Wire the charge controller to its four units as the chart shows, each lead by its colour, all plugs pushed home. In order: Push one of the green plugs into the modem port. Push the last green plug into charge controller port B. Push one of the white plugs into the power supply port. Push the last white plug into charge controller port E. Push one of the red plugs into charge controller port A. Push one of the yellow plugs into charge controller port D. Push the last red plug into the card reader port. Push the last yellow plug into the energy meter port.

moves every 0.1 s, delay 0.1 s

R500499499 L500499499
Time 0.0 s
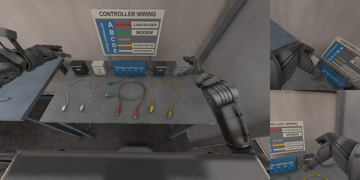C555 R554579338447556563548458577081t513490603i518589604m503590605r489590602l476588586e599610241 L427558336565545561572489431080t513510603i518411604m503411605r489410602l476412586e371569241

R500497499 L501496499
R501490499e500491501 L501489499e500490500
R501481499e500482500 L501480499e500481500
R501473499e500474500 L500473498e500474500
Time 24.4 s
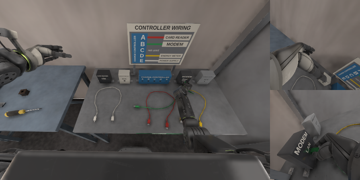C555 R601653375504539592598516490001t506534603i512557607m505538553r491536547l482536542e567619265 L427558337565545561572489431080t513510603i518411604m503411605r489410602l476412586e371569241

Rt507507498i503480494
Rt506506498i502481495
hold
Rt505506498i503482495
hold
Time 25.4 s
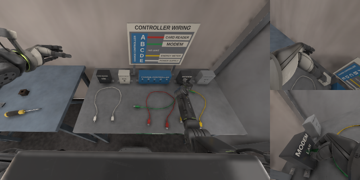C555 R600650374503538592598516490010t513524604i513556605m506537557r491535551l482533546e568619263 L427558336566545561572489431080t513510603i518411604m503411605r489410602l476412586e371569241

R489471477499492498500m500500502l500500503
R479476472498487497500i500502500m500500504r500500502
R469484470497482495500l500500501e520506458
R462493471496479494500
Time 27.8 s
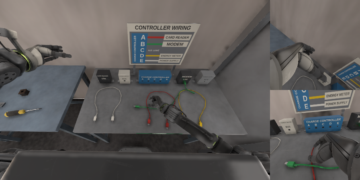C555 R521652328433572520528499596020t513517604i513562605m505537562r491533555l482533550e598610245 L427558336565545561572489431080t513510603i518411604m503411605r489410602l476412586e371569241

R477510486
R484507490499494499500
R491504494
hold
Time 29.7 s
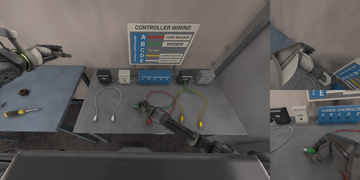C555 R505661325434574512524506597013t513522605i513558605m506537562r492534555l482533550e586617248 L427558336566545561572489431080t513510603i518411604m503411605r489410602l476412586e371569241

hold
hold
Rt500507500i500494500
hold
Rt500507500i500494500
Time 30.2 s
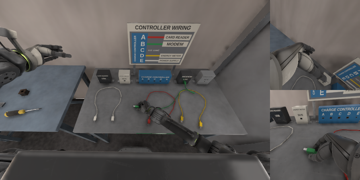C555 R505662325434574512524506597008t513525605i513554606m506537562r492534556l482533550e586617249 L427558336566545561572489431080t513510603i518411604m503411605r489410602l476412586e371569241

Rt500506500i500494500
Rt500506500i501494500
Rt500505499i501495499
Rt501513496i502487496m500500498r500500498l500500498
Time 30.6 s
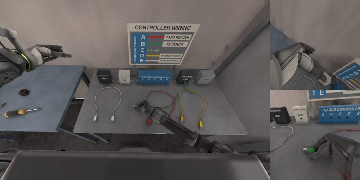C555 R505662325434574512524506597003t513528606i513551606m506537562r492534556l482533550e586617249 L427558336566545561572489431080t513510603i518411604m503411605r489410602l476412586e371569242

Rt502520493i503481493m500500497l501500498
Rt502521492i503479492r500500497
Rm500500497l501500498
Ri502480492m500500497r500500498
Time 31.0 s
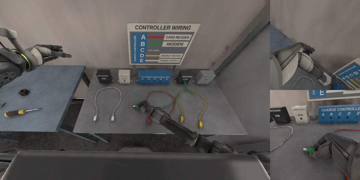C555 R505662325434574512524506597001t512530605i519549606m506537559r492534553l483533548e586617249 L427558336566545561572489431080t513510603i518411604m503411605r489410602l476412586e371569241

Rr500500498l500500498
hold
Rm500500497r500500498l500500498
hold
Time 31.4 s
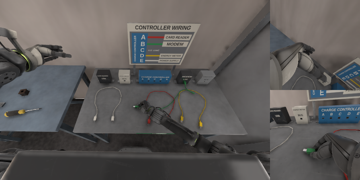C555 R505661325434574512524506597002t511529605i513550606m506537557r492534551l482533546e586617249 L427558336566545561572489431080t513510603i518411604m503411605r489410602l476412586e371569242

Rr500500498l500501498
R501499500500501500500t504526489i504475488m500500498r500500498
R501496500499502501500t505528487i505473486r500501498l500501498
R502491501497503502500m500501498
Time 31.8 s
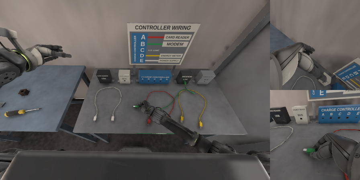C555 R505661325434574512525506597001t511529605i514550606m506537554r492534549l482534544e586617248 L427558336566545561572489431080t513510603i518411604m503411605r489410602l476412586e371569242

R504485503494505503500t505528487
R506481505491508505500
R508480507487510506500r499501499l500501499
R509481509483511508500
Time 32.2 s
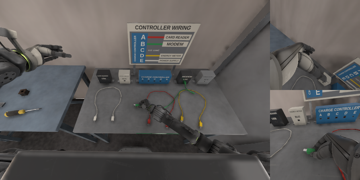C555 R506656326431572511532516594002t511530605i514550606m506538553r492535548l482534543e586617250 L427558336566545561572489431080t513510603i518411604m503411605r489410602l476412586e371569241

R510482510481511509500
R510484511480511509500
R511485512480511509500
R512487513480511509500e502492518
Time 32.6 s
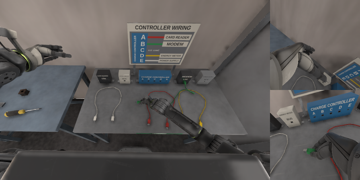C555 R509651330425566505540539583002t511530605i514550606m506538553r491535547l482535543e587615255 L427558336566545561572489431080t513510603i518411604m503411605r489410602l476412586e371569241

R513489515481511510500e501492518
R513492516481512510500e500493517
R513495516481512510500
R513495516481512510500
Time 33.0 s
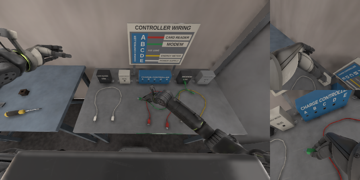C555 R513648335419558502544560566002t510530605i514550606m506538553r491535547l482535543e587613260 L427558336566545561572489431080t513510603i518411604m503411605r489410602l476412586e371569241

R513497515481511510500
R514497515481511510500
R513498515481511510500
R513499515481512510500e496494515
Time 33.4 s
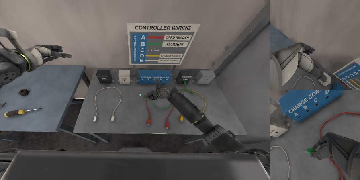C555 R517647340413549501544577546002t510530605i514550606m506538553r491535547l482535543e586612264 L427558336565545561572489431080t513510603i518411604m503411605r489410602l476412586e371569241

R512500515481512511500e500490518
R512501514481512511500e502488518
R512501514481512511500e503488519
R512501513481511511500e502487519
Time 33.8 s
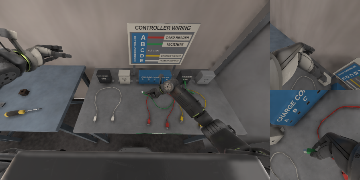C555 R520647345408538504538590522002t510530605i514550606m506538553r491535547l482535543e586608270 L427558336566545561572489431080t513510603i518411604m503411605r489410602l476412586e371569241

R512501514481511511500e502487519
R511502514481512511500e499488518
R510502514482512511500e498488518
R510502514482512511500e496489516
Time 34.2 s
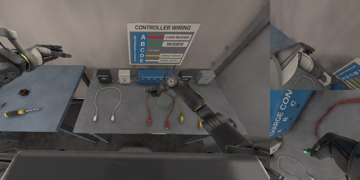C555 R524647350404527509527596498002t510530605i514550606m506538553r491535547l482535543e586604275 L427558336565545561572489431080t513510603i518411604m503411605r489410602l476412586e371569241

R510502513483513511500e494493514
R509503513486515511500e493498508
R509503513489518510500
R508504513492520510500
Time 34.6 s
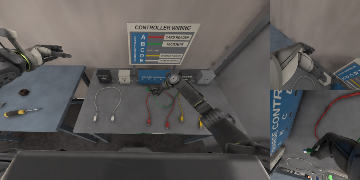C555 R526648355404518521513597478002t510530605i514550606m506538553r491535547l482535543e585603278 L427558336565545561572489431080t513510603i518411604m503411605r489410602l476412586e371569241

R507505513494522509500
R506505514495522509500
R505506514495523509500
R504507514494523509500
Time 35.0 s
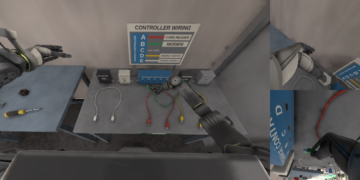C555 R528650361410510543497595470002t510530605i514550606m506538553r491535547l482535543e583606276 L427558336566545561572489431080t513510603i518411604m503411605r489410602l476412586e371569241

R502509514494523510500
R500509514495521510500
R499510513495517509500
R499510511496513507500
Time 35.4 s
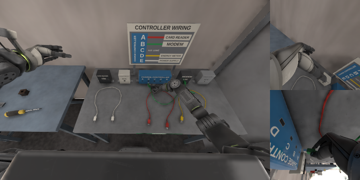C555 R529653366422504562479592467002t510530605i514550606m506538553r491535547l482535543e580609275 L427558336565545561572489431080t513510603i518411604m503411605r489410602l476412586e371569241

R498508509496508506500
R499505506498505505500
hold
hold
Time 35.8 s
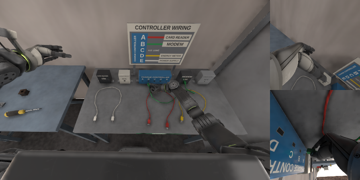C555 R529655369426502568471589466002t510530605i514550606m506538553r491535547l482535543e577609276 L427558336565545561572489431080t513510603i518411604m503411605r489410602l476412586e371569241

R500500499
hold
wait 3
R501500500503501497500
R501500500506502495500
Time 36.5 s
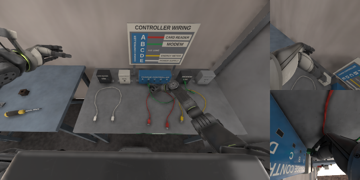C555 R529655369426501568471589466002t510530605i514550606m506538553r491535547l482535543e577610276 L427558336566545561572489431080t513510603i518411604m503411605r489410602l476412586e371569241

R501501500509503492500
R501501500512504491500
R501501500513505489500
R500501500513504489500
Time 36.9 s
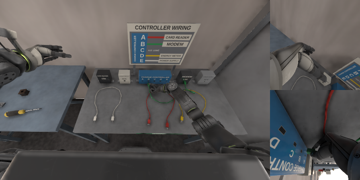C555 R529656370429501570478595476002t510530605i514550606m506538553r491535547l482535543e578611272 L427558336566545561572489431080t513510603i518411604m503411605r489410602l476412586e371569241

R500500501511503492500
R500500502507502495500
hold
hold
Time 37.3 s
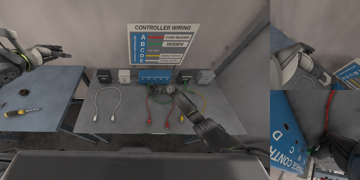C555 R529656370431499573486598488002t510530605i514550606m506538553r491535547l482535543e578612271 L427558336566545561572489431080t513510603i518411604m503411605r489410602l476412586e371569241

hold
hold
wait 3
R501500501499496501500
R501499502497493501500
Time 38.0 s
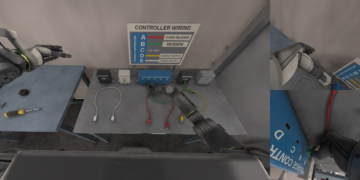C555 R529656371431499573486598488002t510530605i514550606m506538553r491535547l482535543e578612271 L427558336566545561572489431080t513510603i518411604m503411605r489410602l476412586e371569241

R501499503497493501500
R501499503
hold
R501499502
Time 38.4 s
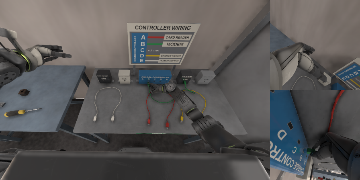C555 R529656372427501568486598485002t510530605i514550606m506538553r491535547l482535543e577610274 L427558336565545561572489431080t513510603i518411604m503411605r489410602l476412586e371569241

R501498501
hold
R500497502499500501500
R500497502
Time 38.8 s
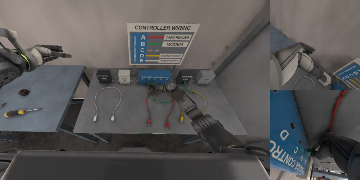C555 R529656372427501568486598484001t510530605i513550606m506538553r491535547l482535543e577610275 L427558336566545561572489431080t513510603i518411604m503411605r489410602l476412586e371569241

R500497504498500502500
R500498505498500503500
R500498506498500503500
R500499505498500502500
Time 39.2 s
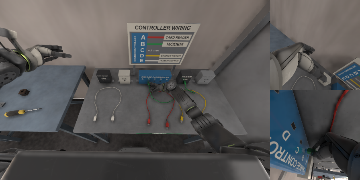C555 R529655373426501568484597482001t510530605i513550606m506538553r491535547l482535543e576609277 L427558336565545561572489431080t513510603i518411604m503411605r489410602l476412586e371569241

hold
hold
hold
hold
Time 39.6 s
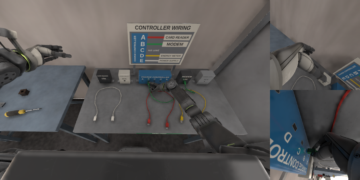C555 R529656374426501568483597480001t509531604i513550606m506538553r491535547l482535543e575609278 L427558336566545561572489431080t513510603i518411604m503411605r489410602l476412586e371569242

Rt508534482i507466480r500501500
R501498503t508535481i507465479
R501498504
R501497505t509535480i508464478
R499497506
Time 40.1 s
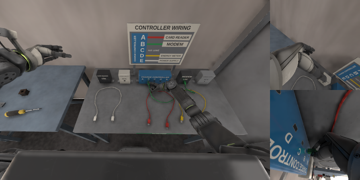C555 R529656374426501567483597480000t508532604i513550606m506538553r491536547l482535543e575609278 L427558336565545561572489431080t513510603i518411604m503411605r489410602l476412586e371569242

R498496506
R498496506
R498497506
R499497506
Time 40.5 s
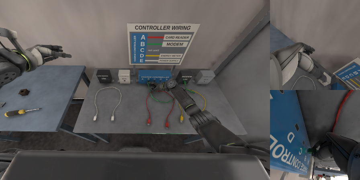C555 R529655375426501567484597480000t506533603i513552606m506538553r491536547l482535543e574608279 L427558337565545561572489431080t513510603i518411604m503411605r489410602l476412586e371569242

R499497506
hold
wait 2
R499499502t511529485i507466481m500500501l500500501
R499500499t509514494i504479491m500498503r500498502l500500502
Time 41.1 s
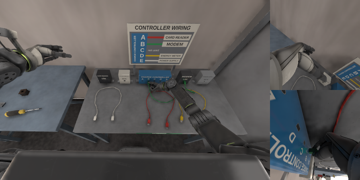C555 R529655376426501567483597480000t505534603i513552606m506538553r491536547l482535543e574608280 L427558337565545561572489431080t513510603i518411604m503411605r489410602l476412586e371569242

Rt508496501i501498498m500500505r500498506l501498505
R499500499501501500500t507489501i500505499m500499505r500498507l501498506
R499500497503501498500t508489501i500506499r500499506
R499500493506500495500t505491500r500500505l500499503
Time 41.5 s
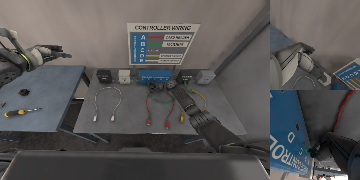C555 R529656375427501568484597481009t512525604i513555605m506537558r491534554l482533549e575609278 L427558336566545561572489431080t513510603i518411604m503411605r489410602l476412586e371569241

R498500485508500493500t501496500m500500502
R497499481509500493500t499500500i499500500l500500501
R497499483507500495500i500499500
Rm499500502
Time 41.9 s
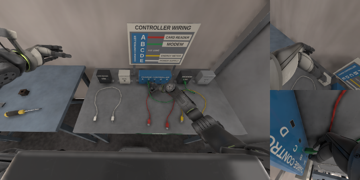C555 R528656370427501568491599489013t513521604i512557605m506537560r491534557l482533550e578611272 L427558336566545561572489431080t513510603i518411604m503411605r489410602l476412586e371569241

Rr500500499
Rt500501500
Rm500500502
Rm500500501
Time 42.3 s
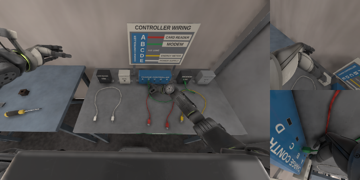C555 R528656369427500568492599491012t513522604i513557605m505536562r491534556l482533550e579612271 L427558336566545561572489431080t513510603i518411604m503411605r489410602l476412586e371569241

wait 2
R500500499t500504500i500497500
hold
Rt500504500i500497500
R500499500t500504500i500496500
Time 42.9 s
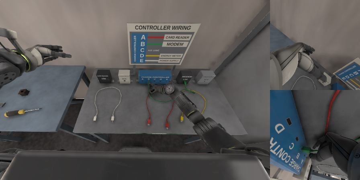C555 R528656370427500568492599491007t513526604i513554605m505536562r491534556l482533550e579612271 L427558336566545561572489431080t513510603i518411604m503411605r489410602l476412586e371569241

R501499500t500504500
R501499501i500496500
Rt499504500i500496500
R501499500t499504500i500496500
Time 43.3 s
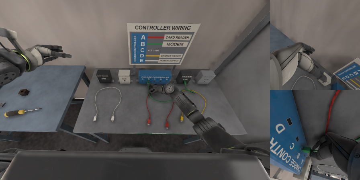C555 R528656370427500568492599491001t513530604i513550605m505536562r491534556l482533550e578612271 L427558336566545561572489431080t513510603i518411604m503411605r489410602l476412586e371569241

Ri500496500
Rt500505500i500501500
Rt501504499i501496499r500500499
Rt501509497i501491497m500500498r500500498l500500499
R501499500t502514495i503485495m500500497r500500497l501500498
R501498502t503519492i504480492
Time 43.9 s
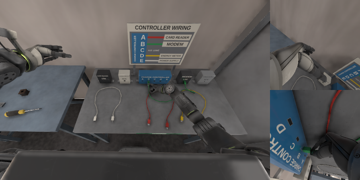C555 R528656370427500568492599491000t512533605i513548605m505537561r491534554l482533549e578612271 L427558336566545561572489431080t513510603i518411604m503411605r489410602l476412586e371569241

R501497504t503520491i504480491m500500497r500500498l501500498
R501496507t503521491i504479490r500500498l501500498
R500496508m500500497r500500498
R500495510r500500498l500500498
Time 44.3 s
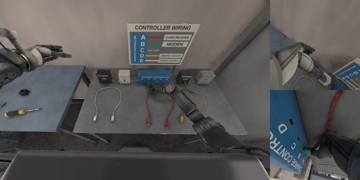C555 R528655371426501568492599491000t510534604i513548606m505537558r492534552l483533547e578611273 L427558337566545561572489431080t513510603i518411604m503411605r489410602l476412586e371569242

R500495511m500500497r500500498l500500498
R500496511
R500496509m500500498r500500498l500500498
Rm500500498r500501498l500501498
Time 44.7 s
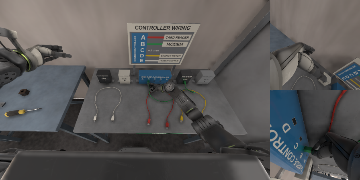C555 R528655373426501567492599490000t510535604i513549606m505537555r492534550l482533545e577611275 L427558337566545561572489431080t513510603i518411604m503411605r489410602l476412586e371569242

R500496508
hold
Rm500501499r500501499l500501499
hold
Rt505516493i504479491r500501499
R500498505t504513495i503481493r500501499l500501500
R500499502t504511496i503484494
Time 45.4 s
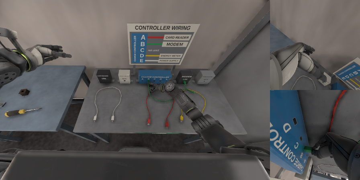C555 R528655373426501567492599490000t510536604i513550606m505538553r492536548l482535543e577611275 L427558337566545561572489431080t513510603i518411604m503411605r489410602l476412586e371569242

R501499500t504509497i503485495
R501500498i502486495
R501500497t503508497i502487496
R501500497i502488496
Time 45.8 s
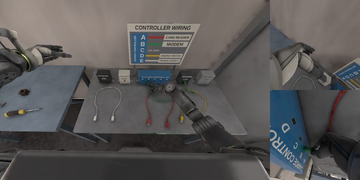C555 R528655372427501568492599491000t511534604i513549606m505538553r492536547l482535543e578611273 L427558337566545561572489431080t513510603i518411604m503411605r489410602l476412586e371569241

Rt503508497i502489496
hold
R501499498
Ri501490497
hold
Rt501508497m500500501
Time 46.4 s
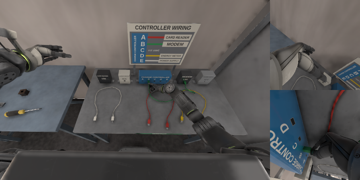C555 R528655371427500568492599491000t512533604i513549606m505538553r492536547l482535543e578611272 L427558336566545561572489431080t513510603i518411604m503411605r489410602l476412586e371569241

R502499498t501506498i501492497r500500501l500499501
R503499498t501498500i501499499m500501503l501499503
R507497496t501490500i500507499m500499504r500498505l501498505
R513495493t501487500i500510499m500499505r500498507l501498506
R517491489500500496500i499510499l500499504
R518487486500500490500i499506500l500500503
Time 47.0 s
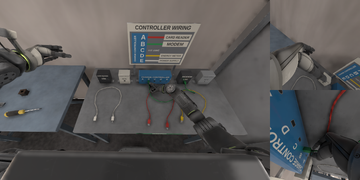C555 R531654370427500568492599491010t513524604i513555605m505537558r492534553l482533548e581611270 L427558336566545561572489431080t513510603i518411604m503411605r489410602l476412586e371569241

R515483484500500484500m500500502l500500501
R512481483500500480500i500500501r500500501
R509481483500500478500m500500502
R508480483500500477500i500499500m500500502
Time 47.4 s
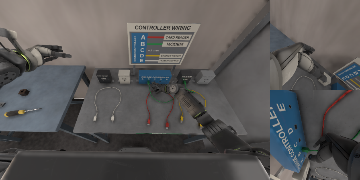C555 R535650365428514568510599491016t513520604i513560605m505537560r492534555l482533550e589608267 L427558336566545561572489431080t513510603i518411604m503411605r489410602l476412586e371569241

R507481485500500478500e509496497
R507483487500500480500e501501496
R505487490500500485500m500500501e496504496
hold
